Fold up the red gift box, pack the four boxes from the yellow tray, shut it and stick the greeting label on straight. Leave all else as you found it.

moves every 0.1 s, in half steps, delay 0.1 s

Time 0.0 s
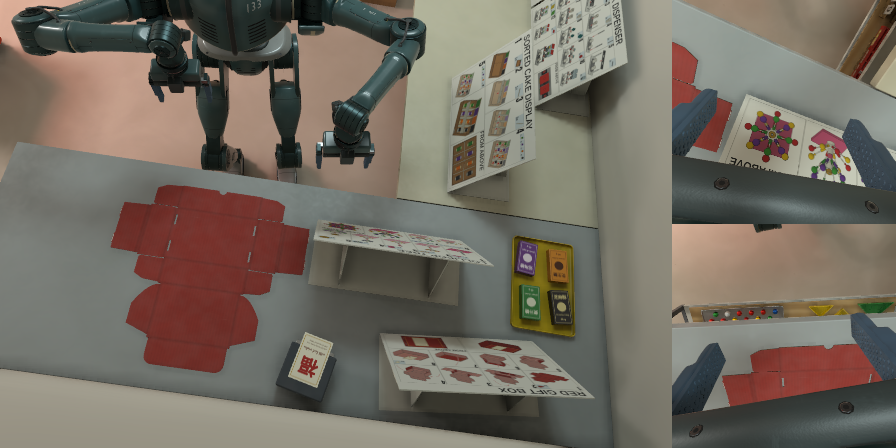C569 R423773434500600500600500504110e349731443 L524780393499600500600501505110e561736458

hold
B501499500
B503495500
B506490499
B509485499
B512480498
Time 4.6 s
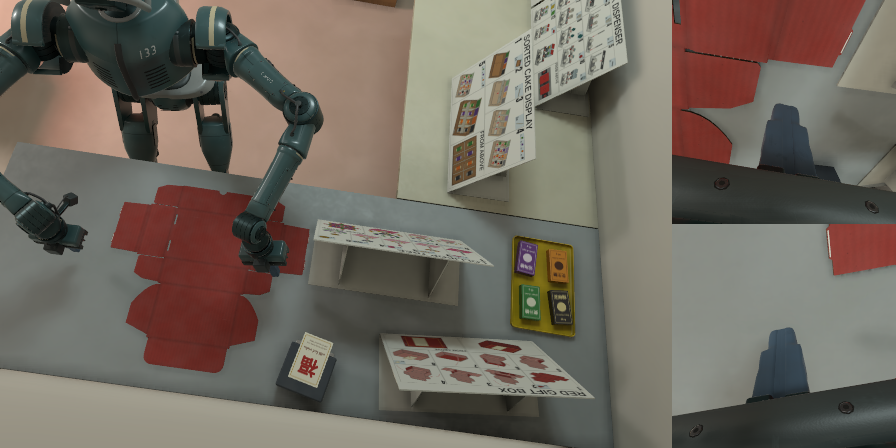C569 R355815344500600500599500488000e298754394 L484813329525594477596473494000e498750410

hold
hold
hold
L502530498e496508494
L504560496e494518492
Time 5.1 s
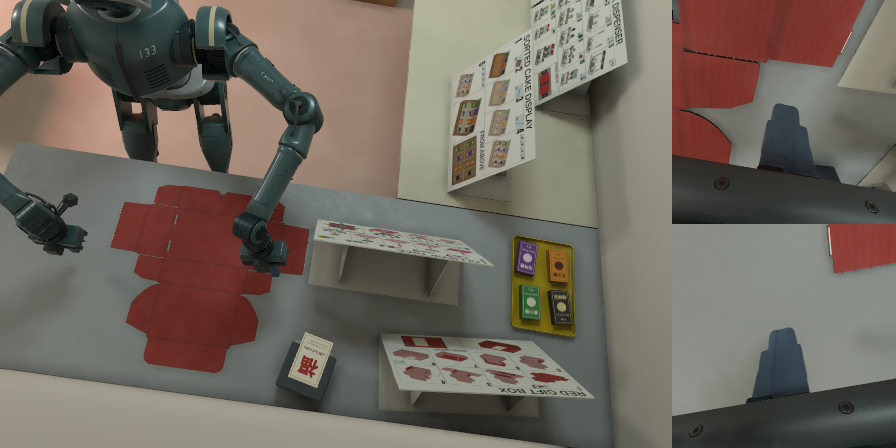C569 R355815344500600500599500488000e298754394 L484813329525594477596473494000e498750410

L502568496
L500554498
L498536500
L498526502
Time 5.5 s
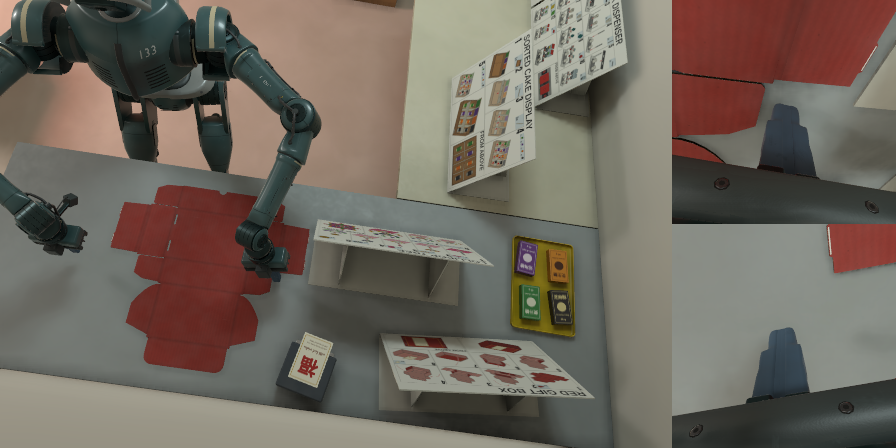C569 R355815344500600500599500488000e298754394 L484825328525594477596473494000e497754408

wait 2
L500504500
hold
L496504500
L480504502502502502500
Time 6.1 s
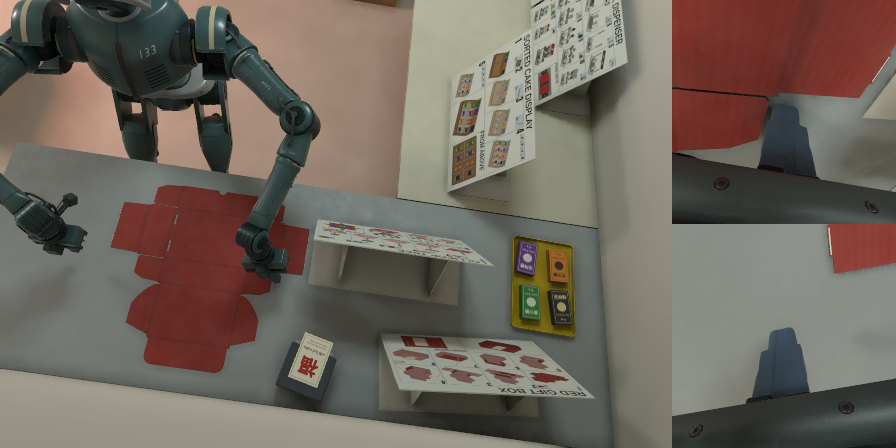C569 R354815344500600500599500488000e298754394 L484828328525594477596473494000e496755408

L460504505504502504500
L442504507506502506500
L432504509506502508500
L430504509510502512500
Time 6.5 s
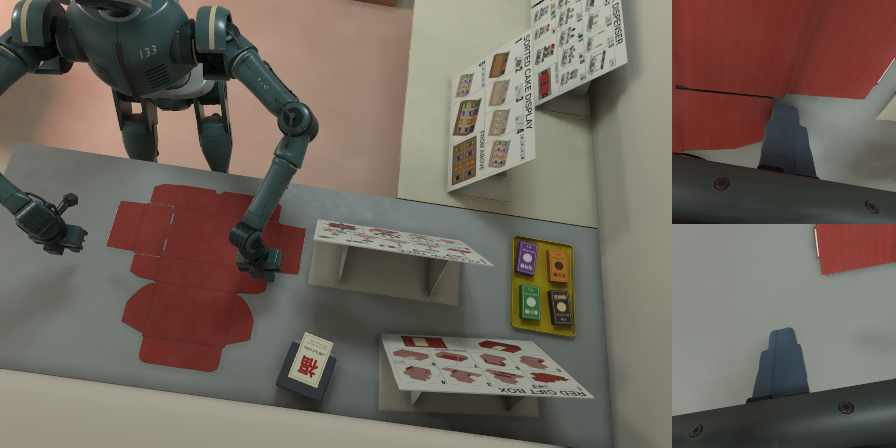C569 R355815344500600500599500488000e298754394 L478828329523595479596475493000e495755407

L430506509514502516500
L432506507518502520500
L432506507520502524500
L436506507522502524500
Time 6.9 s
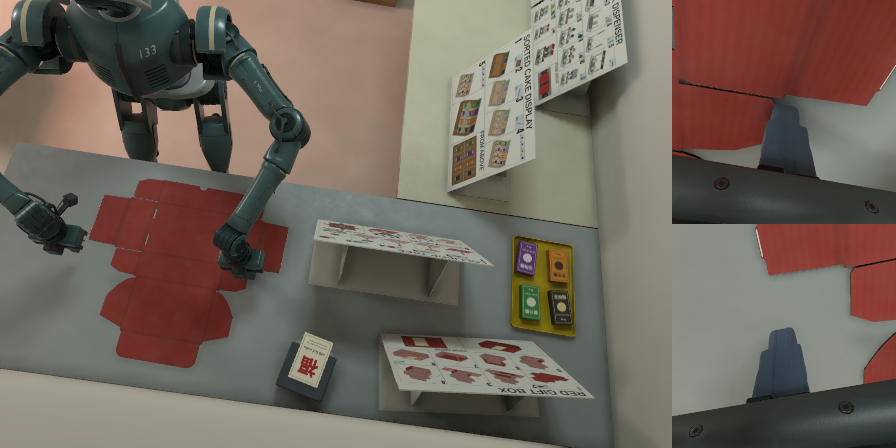C569 R355815344500600500599500488000e298754394 L465828331514598487598485490000e490756403

L446506505520502520500
L470506497512502514500
L490508488
L500508486
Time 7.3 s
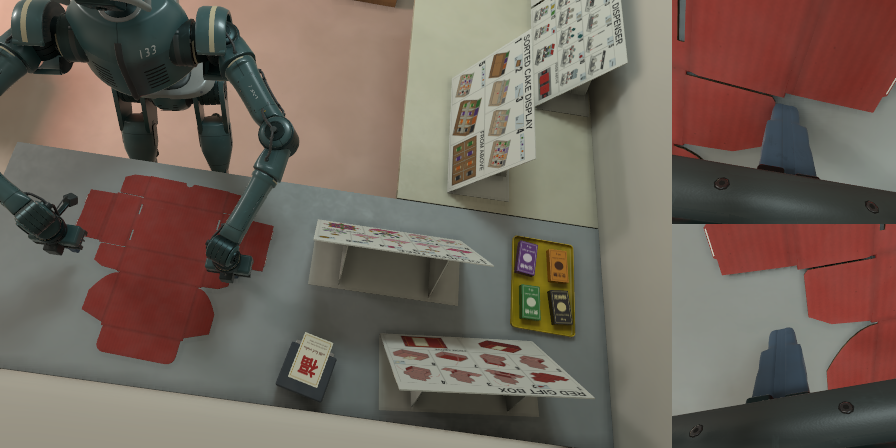C569 R355815344500600500599500488000e298754394 L455829331501600500599499488000e484759399

hold
hold
hold
R512532514500508500500
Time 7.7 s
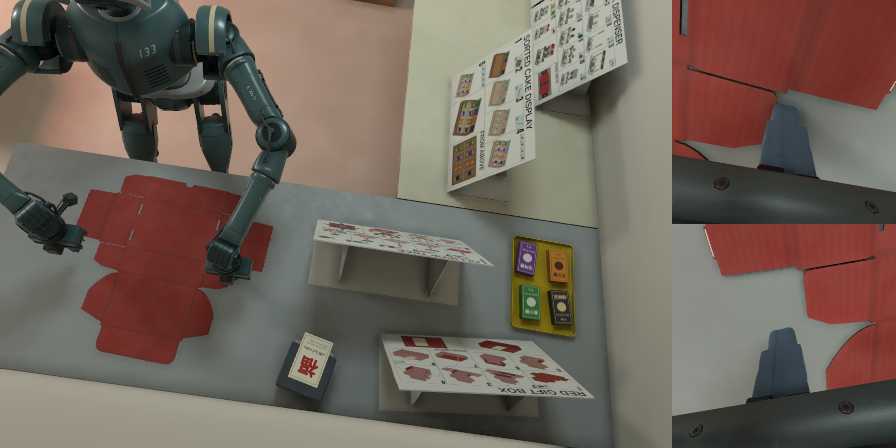C569 R354815344500600499599500488000e298754394 L454829330499600501599501488000e482760398

R521560528500512500500
R516566524502510500500
R508552508
R506540498500500500500
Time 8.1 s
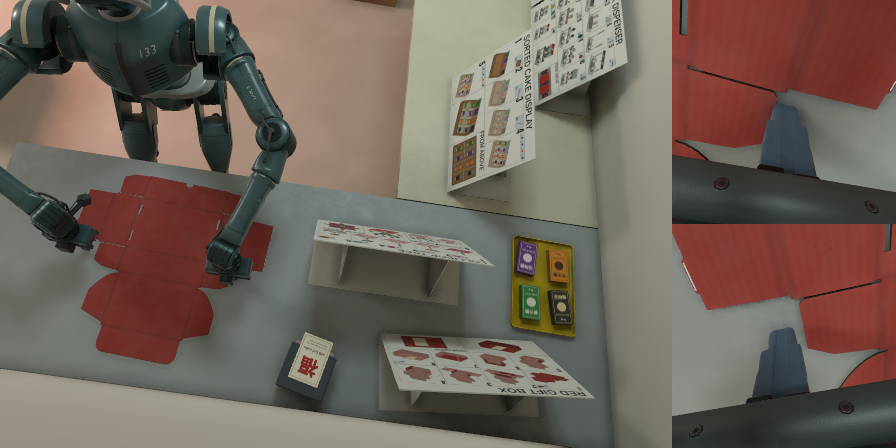C569 R357825348500600500598500481000e298758394 L454829330499600501599501488000e482760398

R506530498
R504518498
hold
hold
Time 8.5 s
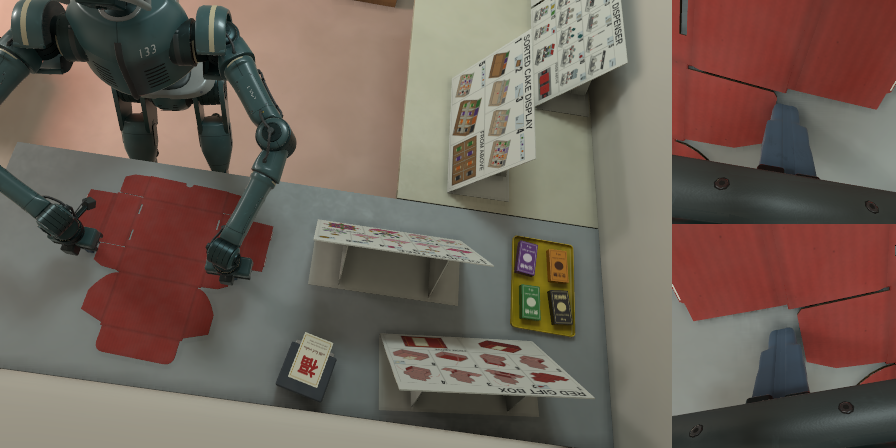C569 R358829348500600500598500482000e299760393 L454829330499600500599501488000e482760398

R506506498 L502506492500506498500
R512504496 L500504490500512500500
R512502496 L494504490498510500500
L490502496
L488494498
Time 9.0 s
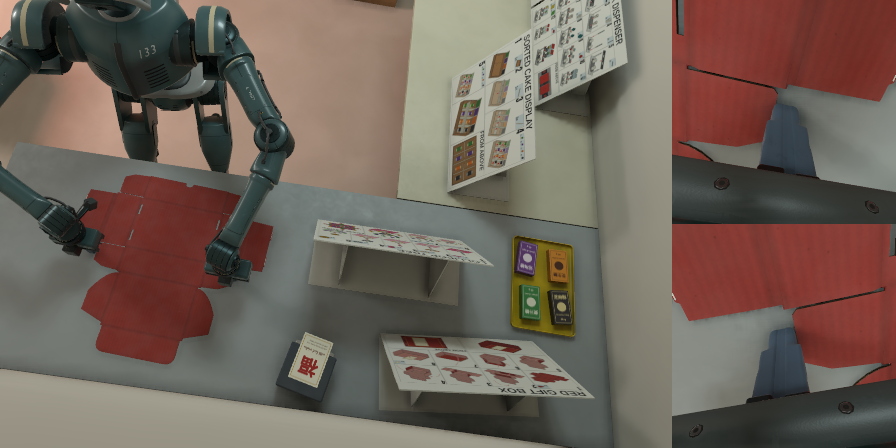C569 R359829348500600500598500482000e300760393 L454829330500600501599501483000e481760397

L490482500
L486470500
L482462500500502502500
L474458503
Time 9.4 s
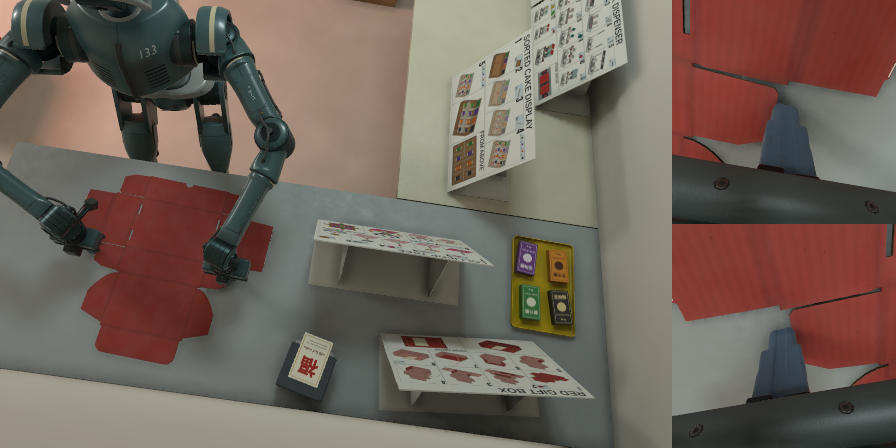C569 R359829348500600500598500482000e300760393 L453826329501600500598499482000e481758398

L466456505
L456460509
L448470509e486478494
L440486511
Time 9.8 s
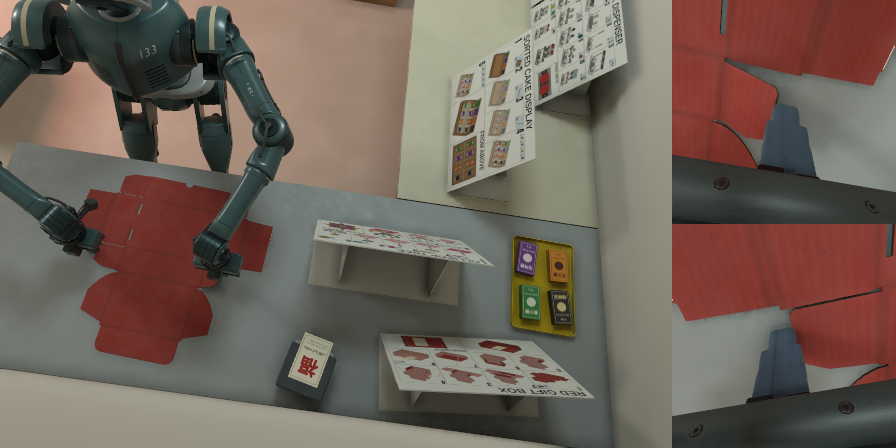C569 R359829348500600500598500481000e300760393 L449817330501600500598499482000e480754397

L438498511
R504502500500500500500 L444504509
L450510509
L456522509
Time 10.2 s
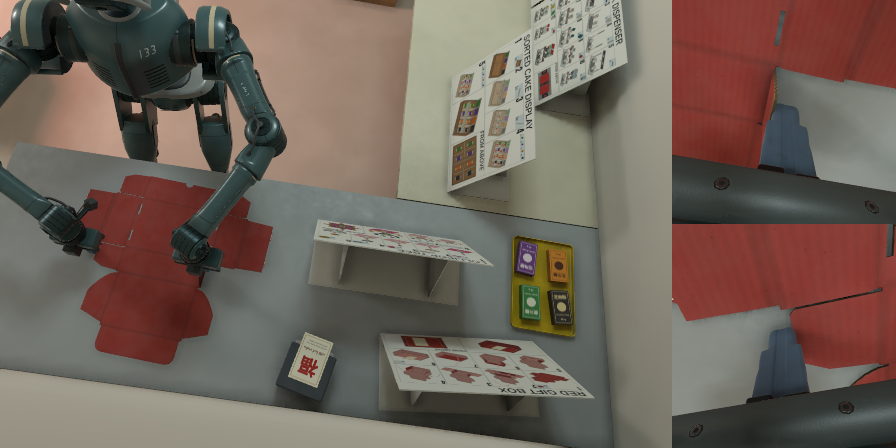C569 R359829348500600500598500481000e300760393 L438815332500600500598500481000e476752395

L462530507
L470538507
L478540504
L486540502
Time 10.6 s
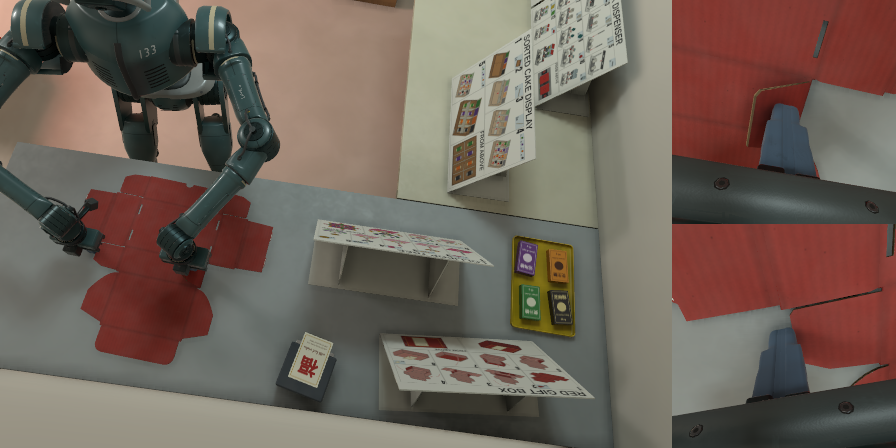C569 R359829348499600500598501481000e300760393 L428821334500600500598500481000e472754394

L492538500
L498530500
L500522500
R506502498 L502520500
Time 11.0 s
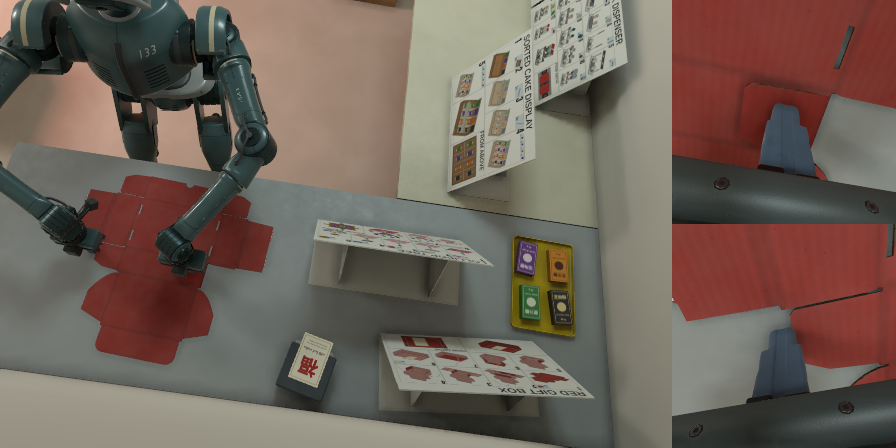C569 R359829348500600500598500481000e301760392 L426827334500600500598500481000e471758393

R508500498
R510492498
R510480498
R512468498
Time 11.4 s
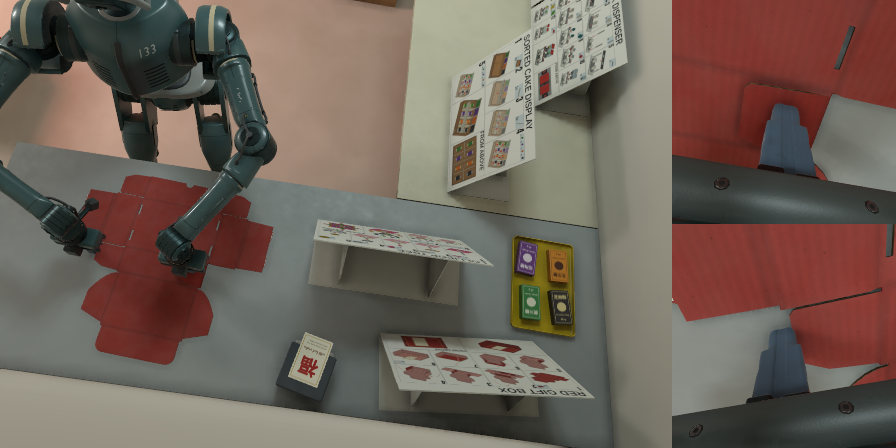C569 R359829348499600500598501481000e301760392 L426827334500600500598500481000e471758393

R518462496e506476498 Le500508500
R526458495
R534456493
R546462491
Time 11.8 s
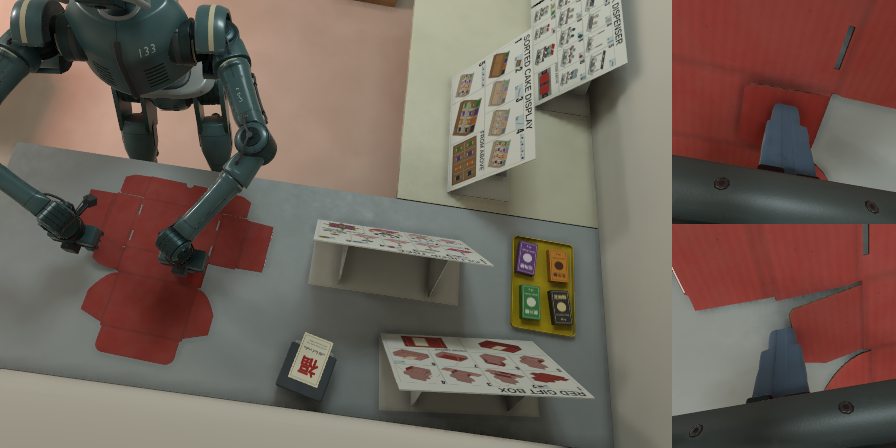C569 R361821347499600500598501481000e302756392 L426827334500600500598500481000e471758393

R556472489
R562486487
R562498485
R558504485
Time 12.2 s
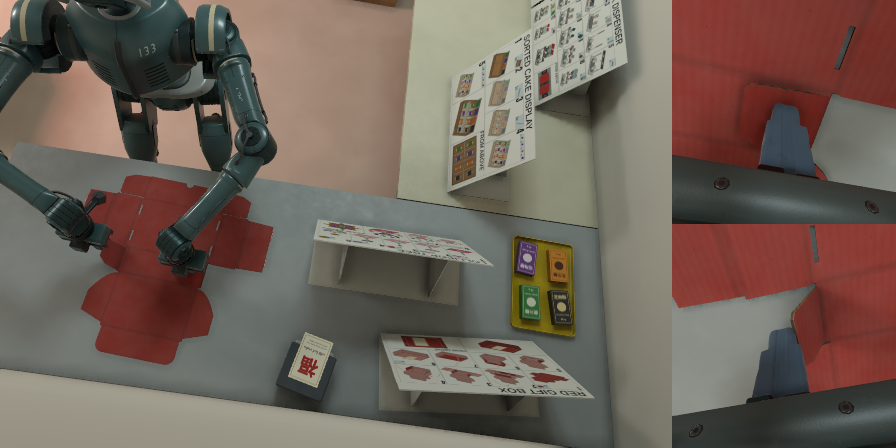C569 R371815346499600500598501481000e310753389 L426827334499600499598500481000e471758393

R554512487
R546522489
R540532489
R530538491
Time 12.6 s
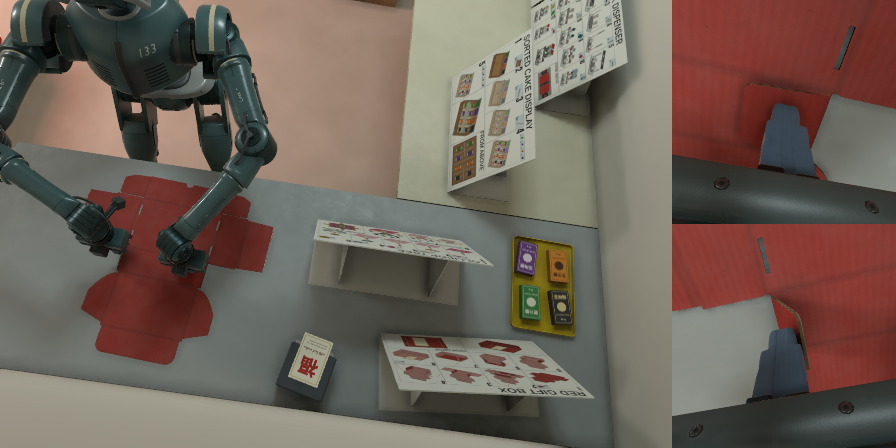C569 R382817344500600500598500482000e321755387 L426827334499600500598501481000e471758393

R524542494
R514542494
R508538496
R502524496
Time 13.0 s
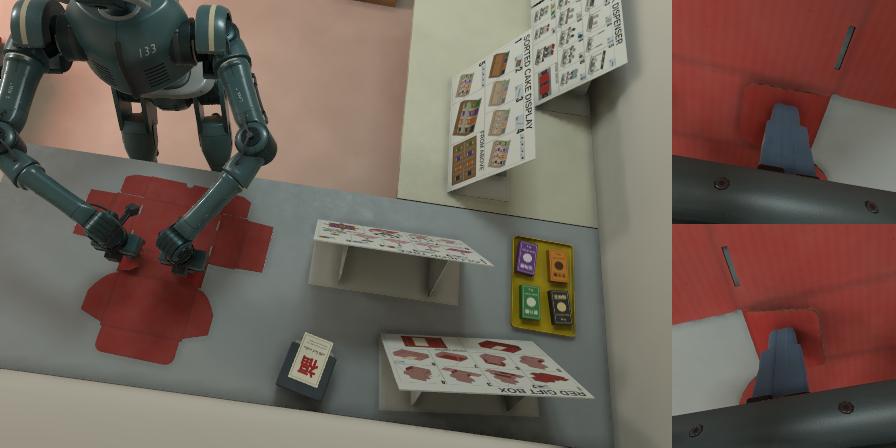C569 R387825343500600500598500481000e327759387 L426827334499600500598501481000e471758393

R500508498 L502516500
R498490498 L504496500
R492472498 L508474500
R478454502 L524450496
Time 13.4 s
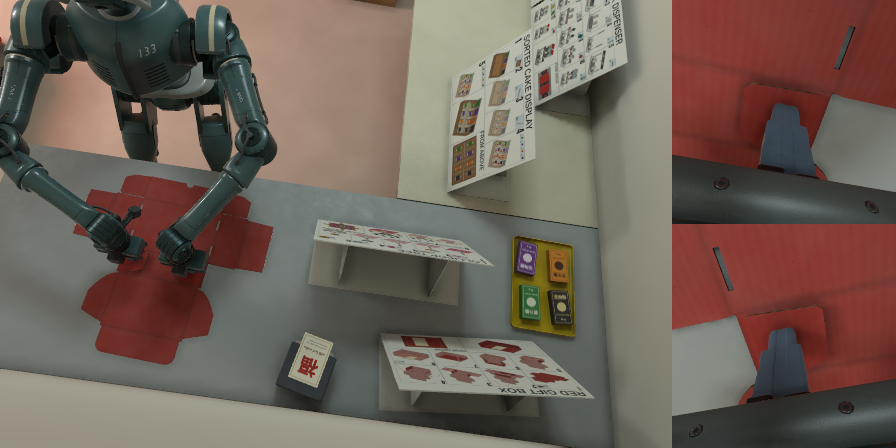C569 R387827343500600500598500481000e327761387 L426827334500600500598500481000e471758393

R462442509 L538438493
R456436511 L544434491
R460434513 L544434495
R463448539 L550446519e545466525
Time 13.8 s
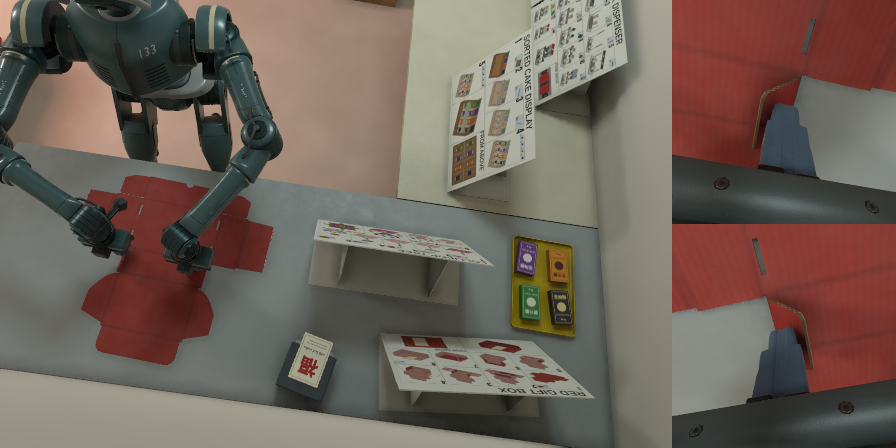C569 R382817343500600500598500482000e319754387 L432817333500600500598500481000e475753395

R463466567e434470519 L561464547
R468484585 L563484567
R476496591 L560496575
R482510594 L552510579
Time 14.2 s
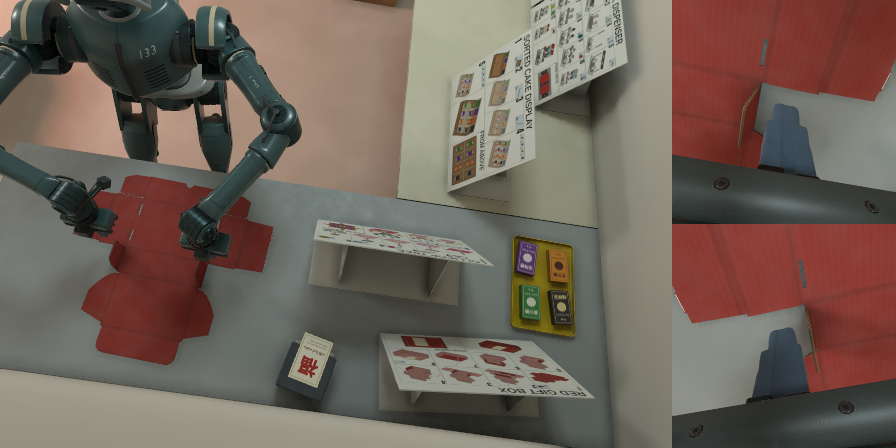C569 R373807355500600499598500482000e307748391 L444807341500600500598500481000e488747402

R486518596 L550518581
R488522598 L548522585
R490524598 L548522585
R490524596 L546520585e555508571
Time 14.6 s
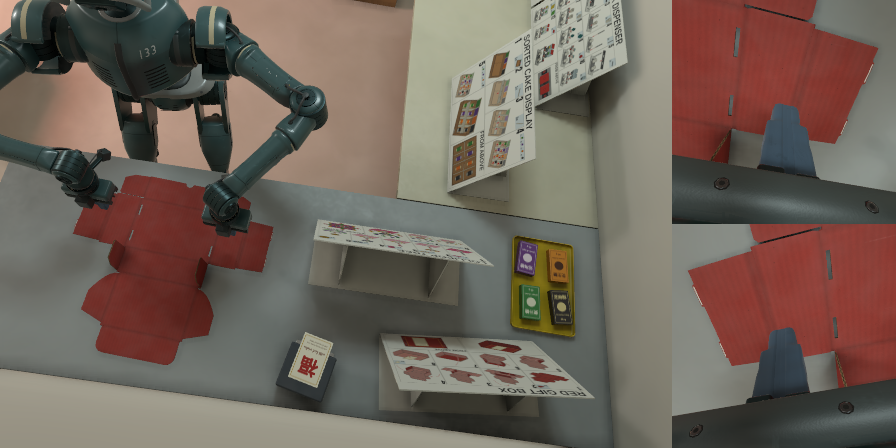C569 R369810375500600499598500482000e297749395 L455810358500600499598500481000e503749415

R490522594 L546520581
R492520582502500498500e486504508 L539518573
R493516568e492502506 L533516559
R495508538 L519510534
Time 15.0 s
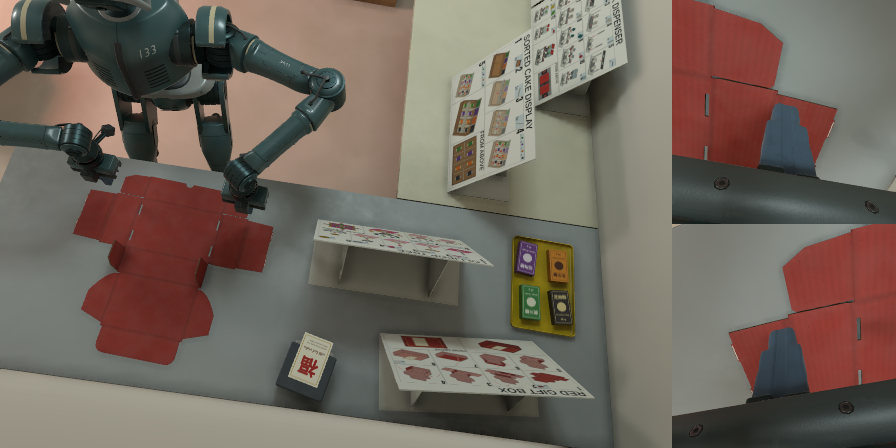C569 R367814394500600499598500482000e292750397 L464814375500600499598500481000e514751431

R498504514 L506504512
hold
hold
hold
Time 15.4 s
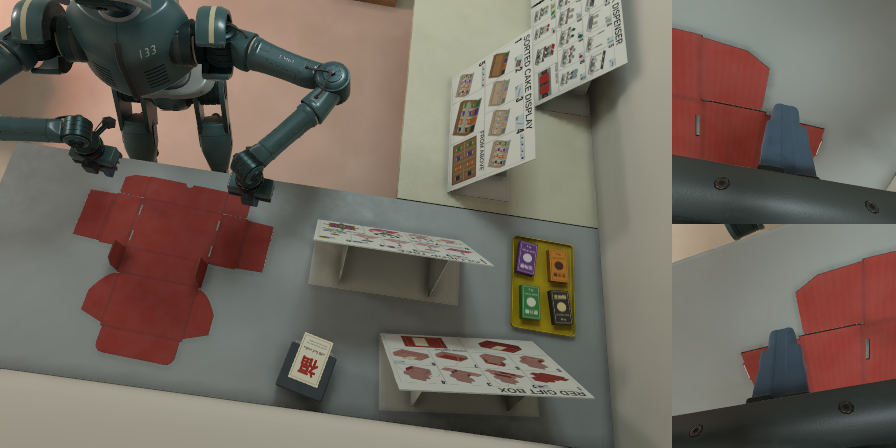C569 R366815399500600500598500482000e291750398 L466815379500600500598500481000e516752435

hold
R500530502 L500530500
R500558504 L498558502
R500566502 L498566504
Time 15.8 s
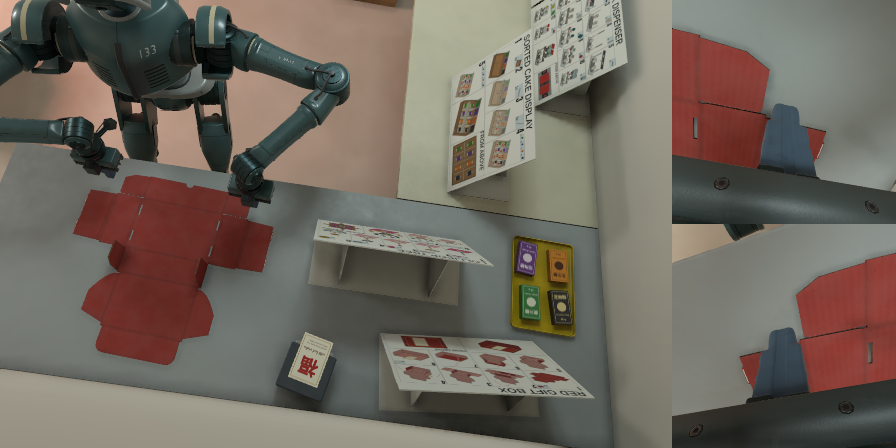C569 R367819399500600500598500482000e292751397 L466819379500600500598500481000e516753435

R502552500 L496552502
R504536500 L496536500
R506522500 L494524500
R508510498 L486510502
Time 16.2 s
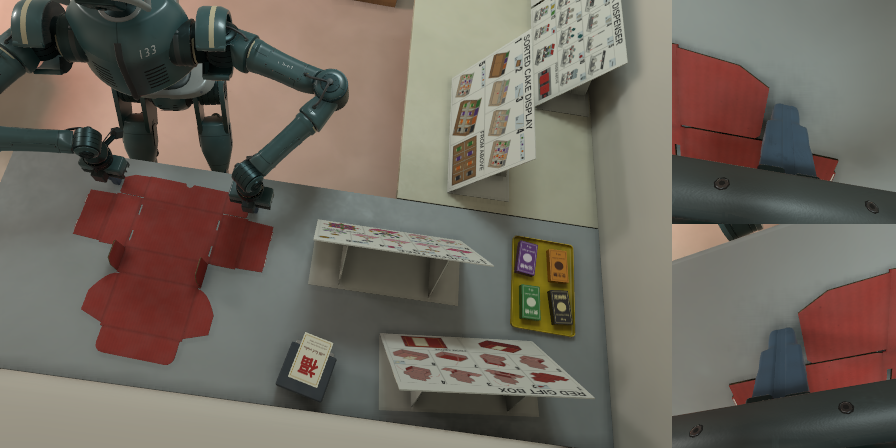C569 R367829399500600500598500482000e293758396 L465828379500600500598500481000e515756433

R512504498 L478500504
L482492504
R510504498 L492480502
L492470500
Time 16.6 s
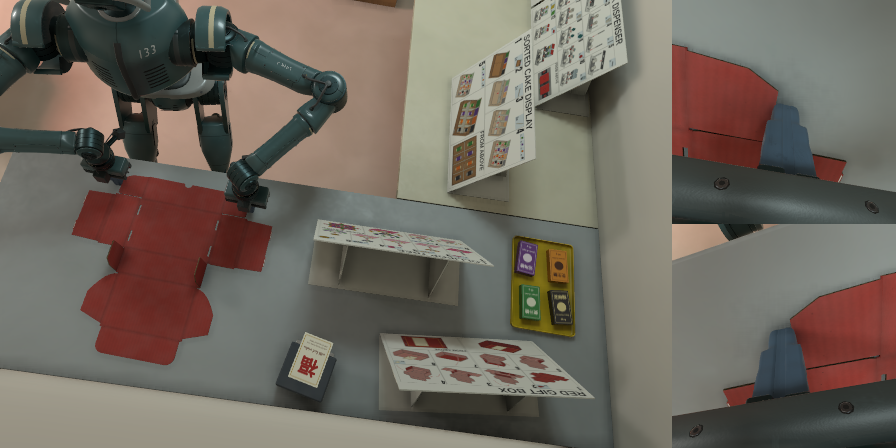C569 R368829399499600500598501481000e294758395 L463828380501600500598499482000e514756431

L488464500
L480460502e494480492
L472458505
L460462509
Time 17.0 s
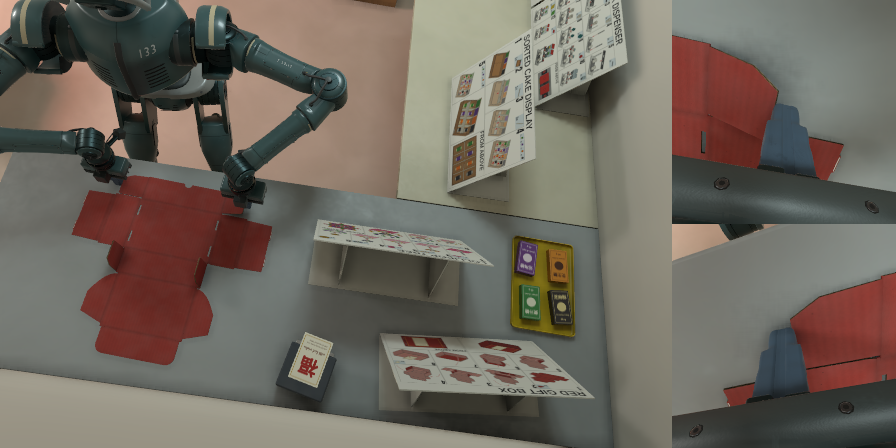C569 R368829399499600500598501481000e295758395 L460821380501600500598499482000e514754431

L452470511
L442484511
L440498513
L444504511
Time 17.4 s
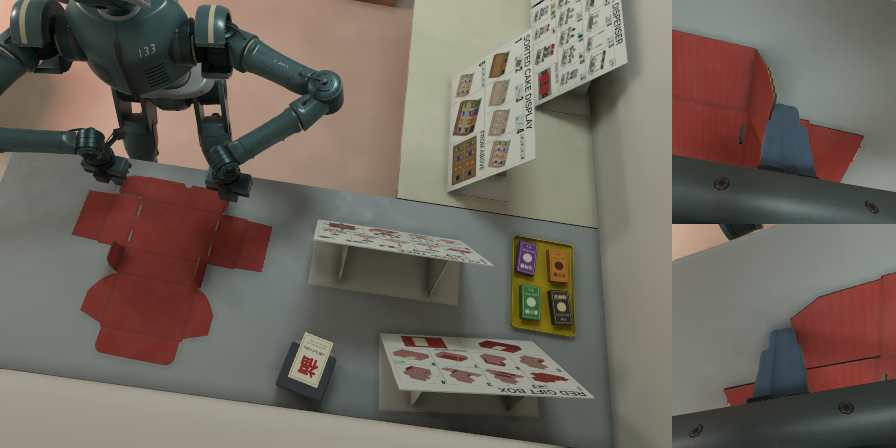C569 R368829399499600500598501481000e295758395 L450815382500600500598500482000e511751427

L450510511
L454520507e477498468
L460530507e477502470
L470536505e479506474
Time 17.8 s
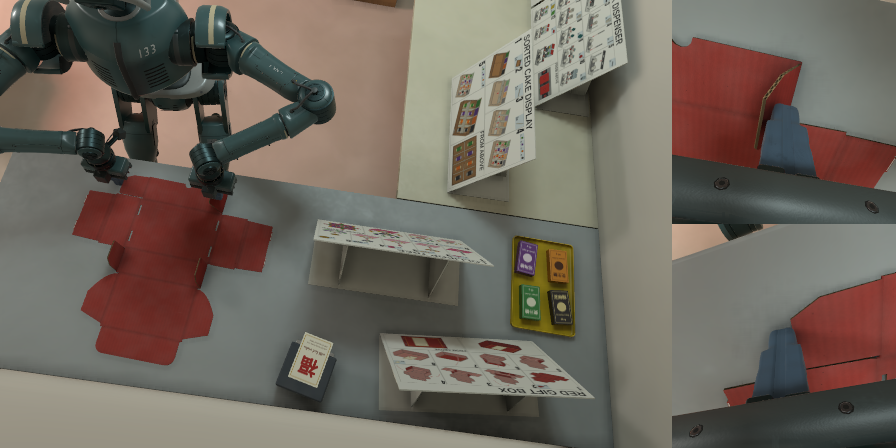C569 R368829399499600500598501482000e295758395 L440818384500600500598500481000e506750419

L478540504
L488540502
L494538502
L498530500
